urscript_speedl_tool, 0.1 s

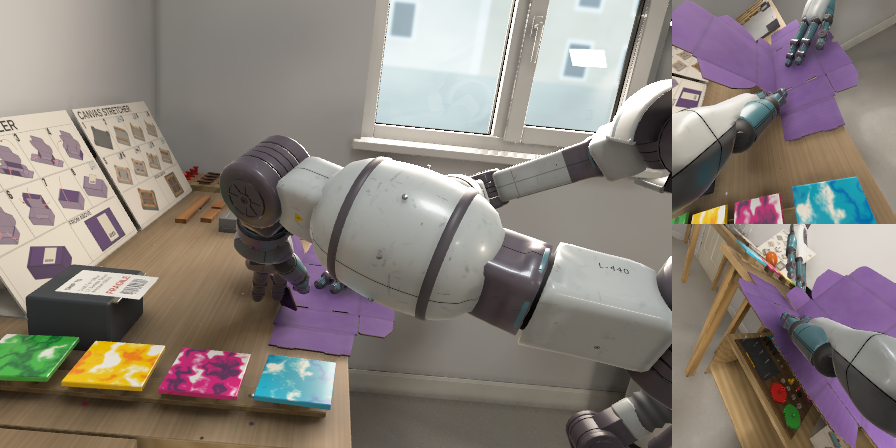R 112 433 924, -26 96 -9, -78 -26 -57, 36, tips 72 128 92, 37 179 118, 6 190 125. L -58 355 619, 2 98 -17, 16 -17 -97, 35, tips 72 -128 92, 37 -177 119, 6 -190 125. Base. Camera 1227, 3 28 96, 99 -10 0

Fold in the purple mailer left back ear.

speedl(in_tool([0.000, 0.000, 0.000, 0.00, 0.00, 0.00]), a=5) # right
rq_move(211) # right
set_thumb([0.000, 0.000, 0.000]) # right
set_index([0.000, 0.000, 0.000]) # right
set_middle([-0.004, -0.011, 0.012]) # right
speedl(in_tool([0.166, -0.046, -0.036, 0.00, 0.05, -0.27]), a=5) # left
rq_move(179) # left
set_thumb([0.000, 0.000, 0.000]) # left
set_index([0.000, 0.000, 0.000]) # left
set_middle([0.000, 0.000, 0.000]) # left
set_base([0.000, 0.000, 0.00])
